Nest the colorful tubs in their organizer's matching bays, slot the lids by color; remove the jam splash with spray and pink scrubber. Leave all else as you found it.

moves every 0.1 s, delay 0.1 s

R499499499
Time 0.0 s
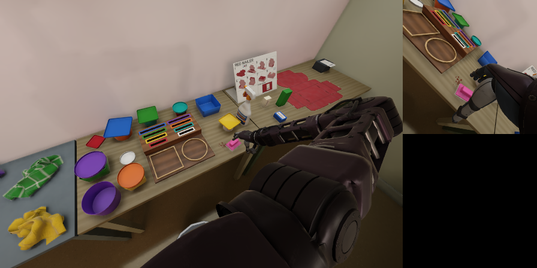C554 R551659348500600500441500581080t513490603i518589604m503590605r489590602l476588586e592561302 E464553

hold
Ri501500500r500491501l500498501
R499500500m501500500r500464495l502480506
Ri502500500m502500500r502447473l505455497
Rr502457456l506449473
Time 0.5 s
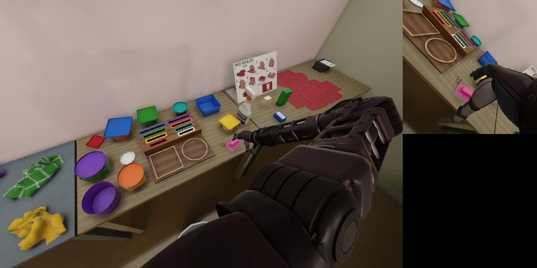C554 R551659348500600500441500581080t513490603i519589604m504590605r489565601l477575591e592561302 E464553

Rl503468461
Rl502490471
Rl500500486
Rt500501500i500499500m500499500r500501496
R493497503501501500500t500512501i500485501m500488500r500501496
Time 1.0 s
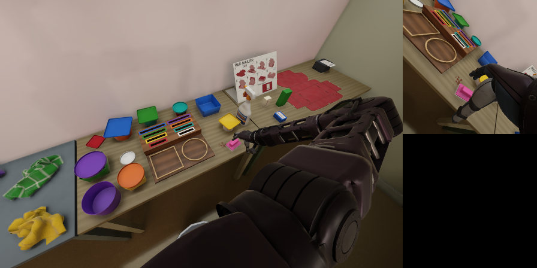C554 R551659348500600500441500581080t513489603i520589604m505590605r491533559l482532552e592561302 E464553

R484493508502503501500t500512501
R472488514503505502500t500514501i500488500m500488500
R462484518504506503500t500513500i500489500m500488500
R454481522505507503500t500513500i500488500m500488500
R449480525506508503500t500513500i500488500m500488500
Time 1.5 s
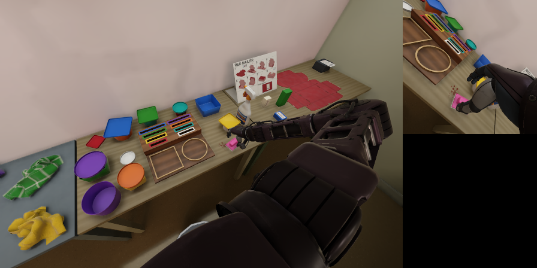C554 R539655354497600505447494585049t513508605i520569605m505572605r491534556l482532551e590563303 E464553

R447479526507509503500t500511500i500490500m500488500
R447478527507509504500t500508500i500495500m500495500
R447478527507509504500t500503500i500497500m500495500
R447478527507509503500m500498500l501501499
R446478526507509502500t501509498i500494499m500494499r500500499
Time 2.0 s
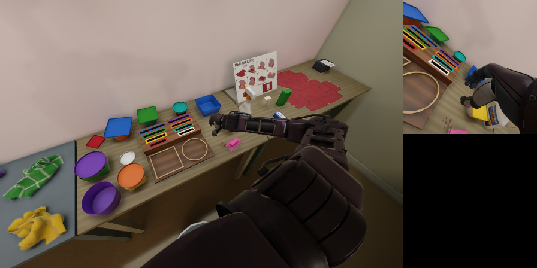C554 R514644368493598516461483590025t513521605i520558605m505559606r491534555l482532551e582580306 E464553

R446478526507509502500t500502500i500499500m500499500r501500500e454532515
R447479526508509503500m500499500e450526516
R447479526508509503500m500501500
R447479526508509502500r499500500
R447478526508509501500t500499500r499500500
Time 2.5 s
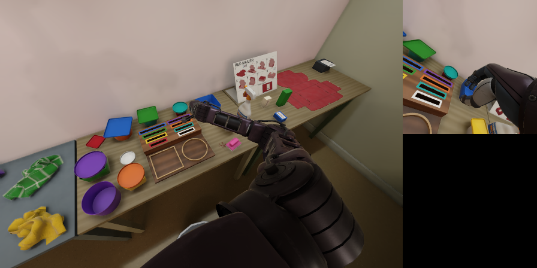C554 R488634382493596528476471593021t513523605i520556605m505557605r492534555l483533550e559596313 E464553

R448479525507508501500
R451480523507508501500
R458483520507507501500
R465485517506506501500
R478491510504504501500
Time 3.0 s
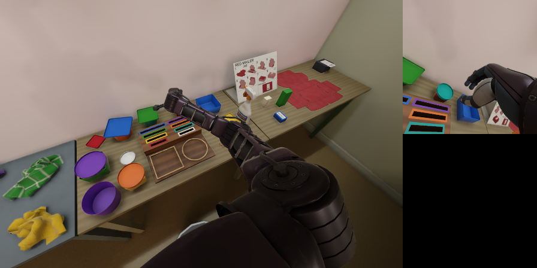C554 R465624394496592540489460591021t513522605i520556605m505557605r491534555l482533550e529598318 E464553

R490495504
hold
hold
hold
hold
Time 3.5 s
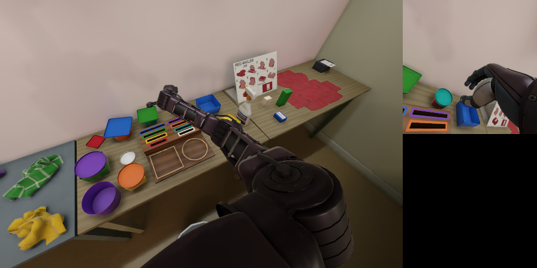C554 R461623396496591542492458590021t513522605i520556605m505557605r491534555l482533550e521596318 E464553

hold
R499499497
hold
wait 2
B501500499
B508501496
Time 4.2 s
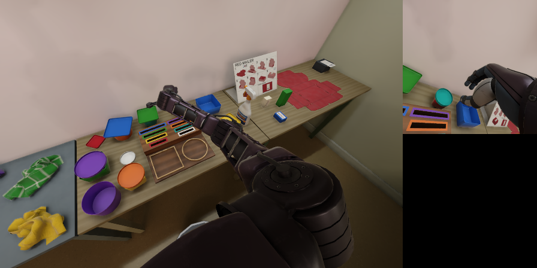C554 R460623396496591542492458590021t513522605i520556605m505557605r491534555l482533550e521597318 E464553

B521502490
B535504482
B545504477
B551505474
B553505473
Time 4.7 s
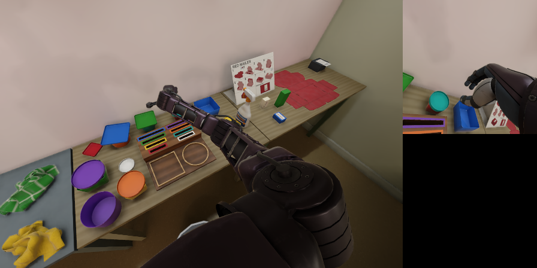C554 R460622396496591542492458590022t513522605i520556605m505557605r491534555l482533550e520597319 E464553

B550505475
B543504478
B533503483
B520502489
hold
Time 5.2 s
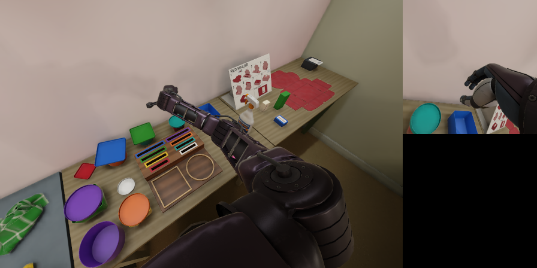C554 R461623395496591542491458590022t513522605i520556605m505557605r491534555l482533550e523597317 E464553

hold
hold
hold
hold
hold
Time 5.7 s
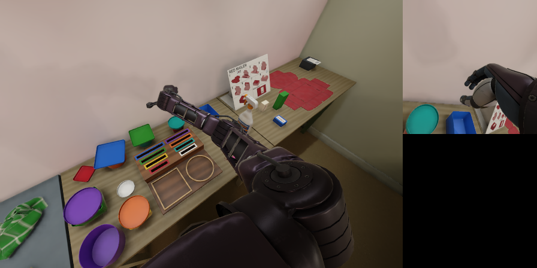C554 R460622396496591542492458590022t513522605i520556605m505557605r491534555l482533550e521597319 E464553

hold
hold
hold
R500501498
R499506499e500506500
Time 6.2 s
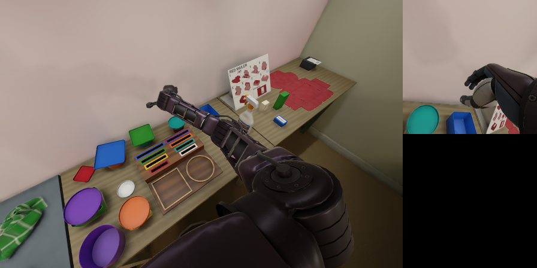C554 R460623396496591542492458590022t513522605i520556605m505557605r491534555l482533550e521597318 E464553

R499513499e500513500
R500518499e500520500
R500523499e500523500
R500528498e500525499
R499526498e500524499
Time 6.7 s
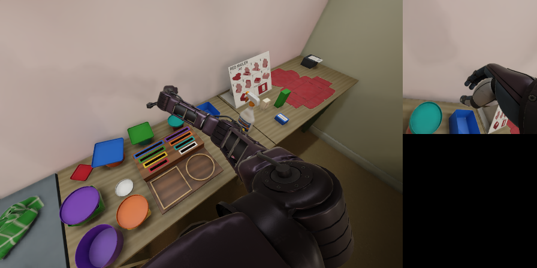C554 R461623396496591542492458590022t513522605i520556605m505557605r491534555l482533550e521597318 E464553

R500523498e500523500
R500521499e500522500
R500520499e500522500
R500521499e500522500
R500520498e501522501
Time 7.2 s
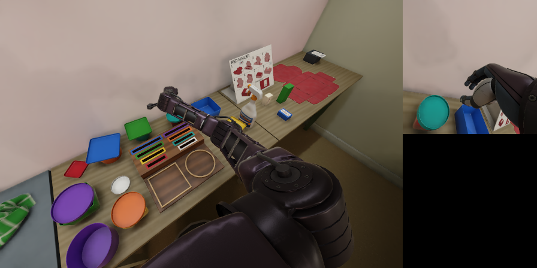C554 R460625396496591542492458590022t513522605i520556605m505557605r491534555l482533550e521597318 E464553

R500522498e500523500
R500521499e500522500
R500521499e500522500
R499520499e500521501
R500521498e500522500
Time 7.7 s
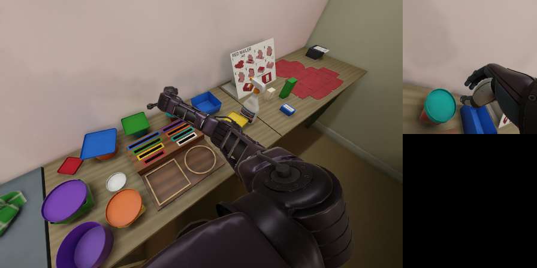C554 R461625396496591542492458590022t513522605i520556605m505557605r491534555l482533550e521597318 E464553

R500520498e500521500
R500520498e500521500
R499520499e500521501
R500518499e500521501
R500513499e501519502
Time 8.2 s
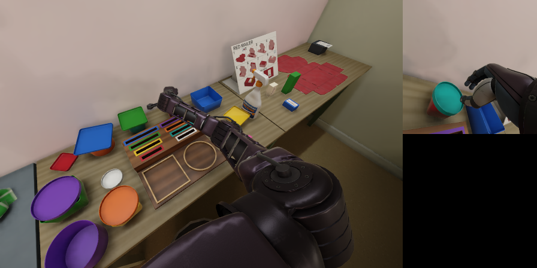C554 R460625396496591542492458590022t513522605i520556605m505557605r491534555l482533550e521597318 E464553

R500507499e501512501
hold
hold
hold
hold
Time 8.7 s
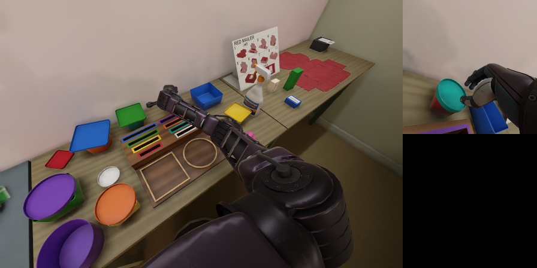C554 R461623396496591542492458590022t513522605i520556605m505557605r491534555l482533550e521597318 E464553

R500511500500499500500
R501523500500497500500
R501532500
R501534500
R500531499
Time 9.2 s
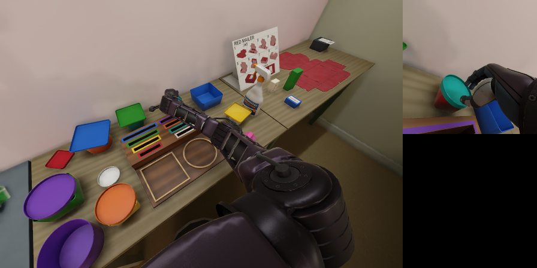C554 R461630396495591542489458590022t513522605i520556605m505557605r491534555l482533550e521599317 E464553

R500524499
R499513498
hold
R500500499
hold
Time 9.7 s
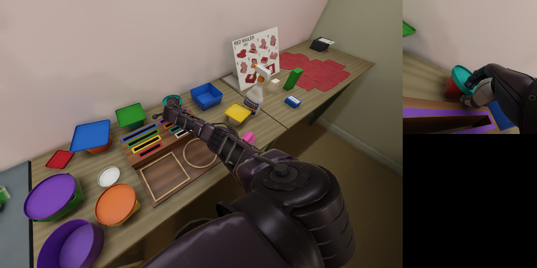C554 R461640397495591542489458590021t513523605i520556605m505557605r491534555l482533550e518601315 E464553

hold
Rt500505500i500495500m500495500
hold
Rt500505500i500494500m500495500
Rt500505500i500494500m500495500
Rt500505500i500494500m500495500
Rt500505500i500494500m500495500
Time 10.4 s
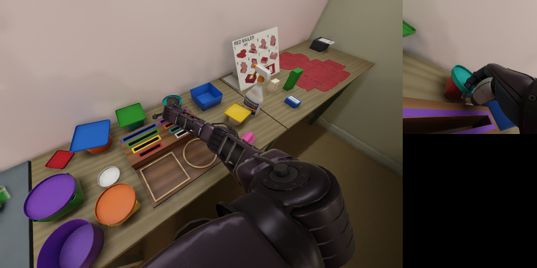C554 R461640397495591542489458590010t513528605i520550606m505552605r491534555l482533550e518601315 E464553

Rt499500500i500493500m500494500
Rm500494499
Rt500499499m500493499
Rt500508498i499497499m500499499
Rt501514496i498495498m500497498r500500498l500500499
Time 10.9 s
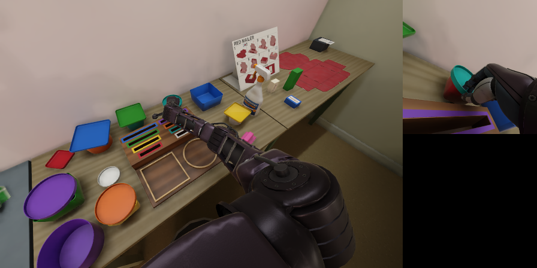C554 R461640397495591542489458590005t513527605i520543606m505546605r491534555l482533550e518601315 E464553

Rt502519494i498493497m499495497l500500498
Ri497490496m499493497r500500497
Rt501515495l501500498
Rm500494497r500500498l501500498
Rr500500498
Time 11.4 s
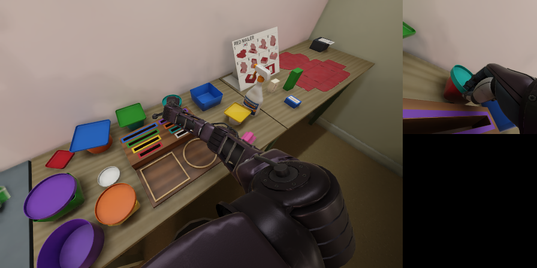C554 R461640397495591542489458590000t513531605i520543606m505544605r492534553l482533548e518601315 E464553

Rr500500498l500500498
hold
Ri498491496m499495498r500500498l500500498
hold
hold
Rr500501499l500501499
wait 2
R500490498500499499500
R500479498500498497500i497490496r500501499l500501499
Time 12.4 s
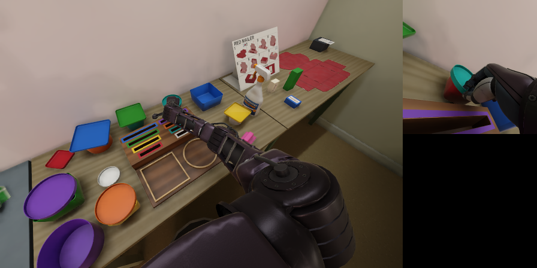C554 R461640397495591542489458590000t512531605i520543606m505544605r492534548l482534543e518601315 E464553

R501473497500494492500
R501476494499490486500e512487512
R502479491499486480500
R502482490499483477500r499501499
R502484490499481476500
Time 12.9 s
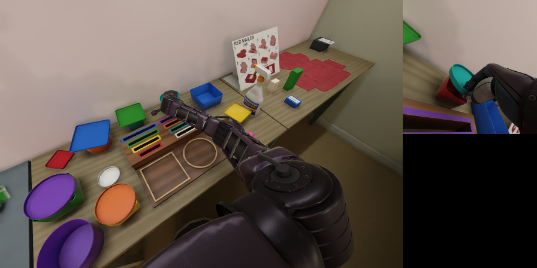C554 R462630395505591541471462588000t512531605i519542605m505545605r492535547l482535543e523596319 E464553

R503484490499481476500
R503484489500480476500
R503484489500480476500
R503484489500480477500
R503484489500480477500
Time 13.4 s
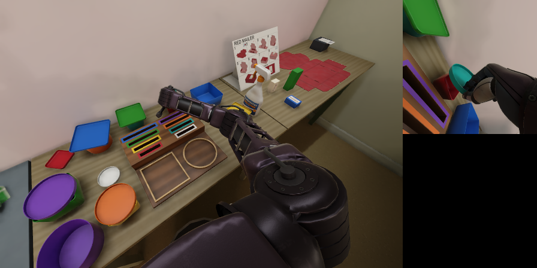C554 R464622390527584546433483572000t512531605i519542605m505545605r491536547l482535542e528589324 E464553

R503485488501479477500
R503485489501478478500
R504484489501478478500
R504485489502478479500
R504486488502478479500
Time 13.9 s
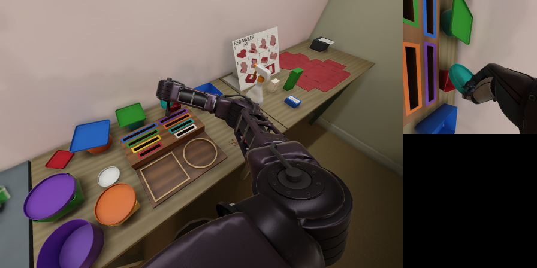C554 R466614386538570560410513542000t511531605i519542605m505545605r491536547l482535542e532581328 E464553

R504487488502478479500
R505488489502478479500
R505491489502477480500
R505493489503477480500
R505493489503476481500e511486503
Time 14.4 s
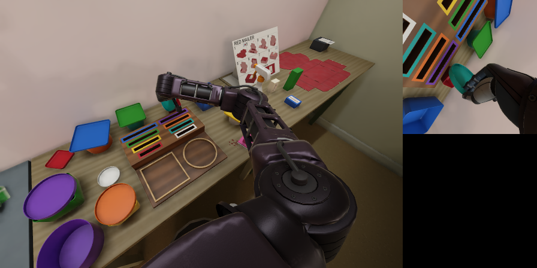C554 R468608381534555577411544508000t511531605i519542605m505545605r491536547l482535542e537575330 E464553

R506495489503476481500e511485503
R506496489503476482500
R506496489503476482500
R506496489503475482500
R506496490504475482500
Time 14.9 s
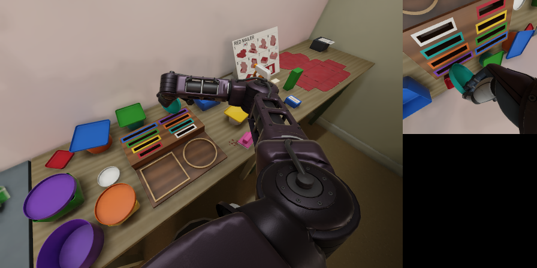C554 R470605377515542590432570478000t511531605i519542605m505545605r491536547l482535542e542569331 E464553

R506497490504475482500
R506496490504475483500
R506496490503474484500
R506496491503474484500
R507496491504474484500
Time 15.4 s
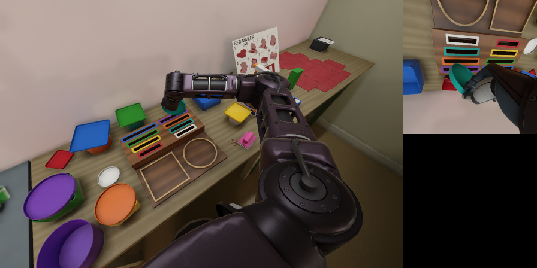C554 R472603372486536592469587462000t511531605i519542605m505545605r491536547l482535542e548564331 E464553

R506496491504473485500
R506496492504474486500
R505496493504476487500
R504496494503480489500
R503497495502485492500
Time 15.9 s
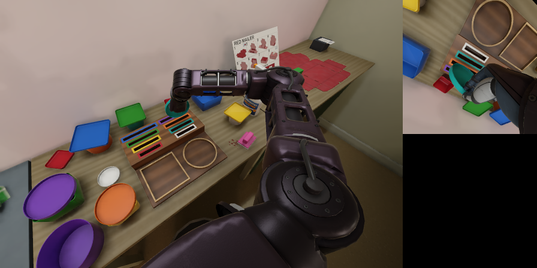C554 R474602368456537582509592463000t511531605i519542605m505545605r491536547l482535542e553560330 E464553

R502497496501490495500
R501499497501494497500
hold
hold
hold
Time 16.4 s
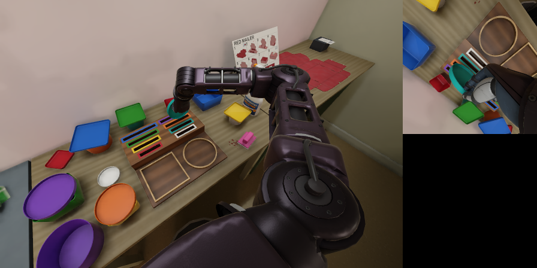C554 R475601367446540574523592468000t511531605i519542605m505545605r491536547l482535542e555559329 E464553

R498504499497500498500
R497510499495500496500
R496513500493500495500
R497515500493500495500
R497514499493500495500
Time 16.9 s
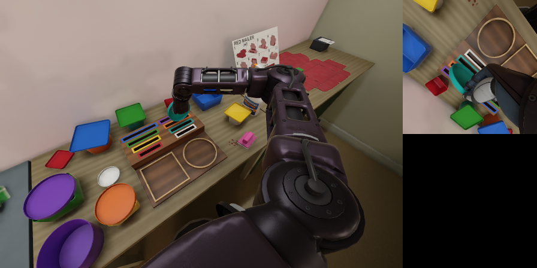C554 R474605367448546572527589463000t511531605i519542605m505545605r491536547l482535542e552559330 E464553

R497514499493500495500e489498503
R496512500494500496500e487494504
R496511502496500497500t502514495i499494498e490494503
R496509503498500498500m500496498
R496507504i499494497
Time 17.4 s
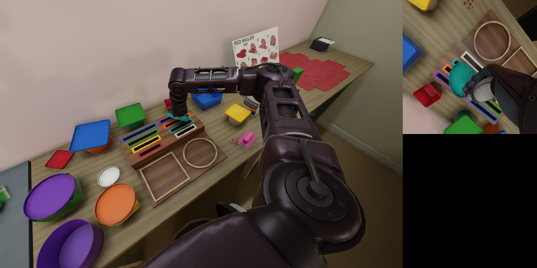C554 R473612367452557566533582454000t512536603i519541605m505542604r491536547l482535542e547558332 E464553

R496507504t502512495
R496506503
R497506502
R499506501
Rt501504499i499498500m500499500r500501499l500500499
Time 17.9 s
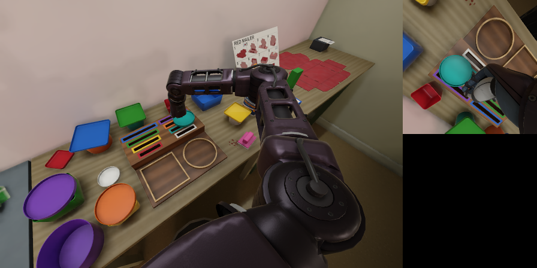C554 R471616370452558566534581453000t512537603i520540605m505542604r491536547l482535542e544560332 E464553

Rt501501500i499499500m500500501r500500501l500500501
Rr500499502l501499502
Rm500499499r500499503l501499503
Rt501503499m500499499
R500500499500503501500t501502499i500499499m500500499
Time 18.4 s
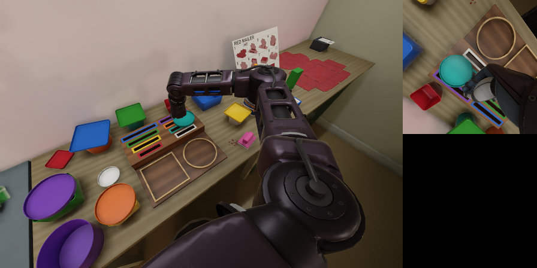C554 R471617370452558566534581453000t512535604i520542605m505543605r491535549l482534544e544560332 E464553

R502500499499508504500t501496500i501506500m500506500r500499502l501499502
R504501499498514508500t501489501i500508500m501511501r500499504l500500503
R506501500497519511500t500487501i501512501m500512501r500500503l500500503
R507501501496523513500i500511500r500501503
R507501501495525515500t500495500m500504500r500500502l500500501
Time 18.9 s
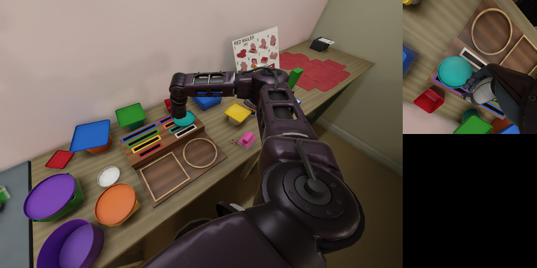C554 R473617370459556572518583446011t513527605i520549605m505553605r491534553l482534548e546562331 E464553

R508502501494526516500l500500501
R508502501492526516500
R508501502491525516500r500499501
R507500502489524516500l500499501
R508501503488524516500
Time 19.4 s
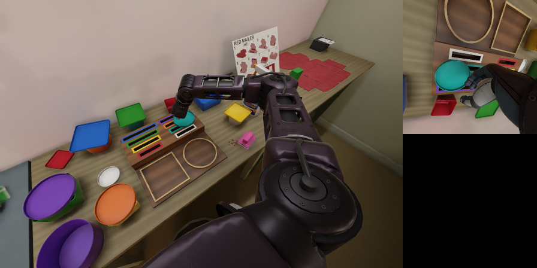C554 R477618372477556579471574439022t513522605i520557605m505557605r491534555l482534549e552564329 E464553

R508501502487523516500
R509500503486523516500l501500500
R508500503484522516500
R508499504483522515500
R508500504482521514500
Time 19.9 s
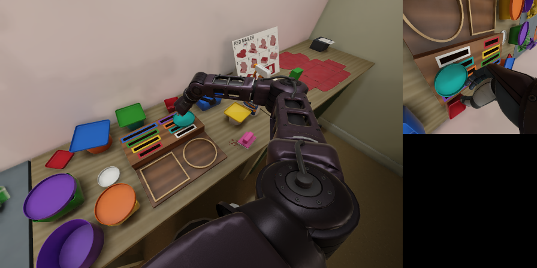C554 R482619373491570571431546445022t513522605i520557605m505557605r491534555l482533550e558566327 E464553

R508500504481520514500
R509500504480520514500
R509500504479519513500
R509501504478518512500e503499499
R508500504477517511500e500501500
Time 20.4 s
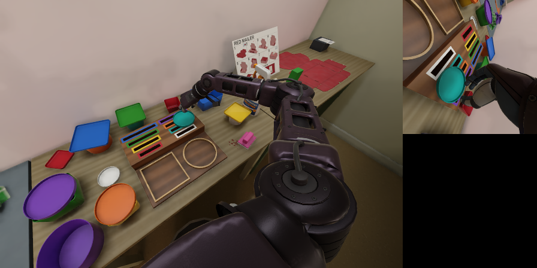C554 R487620375493588546407511464022t513522605i520557605m505557605r491534555l482533550e562567325 E464553

R509500505476517510500
R508501504477516509500
R507501504479514507500
R506500503483510505500
R505500502487507503500
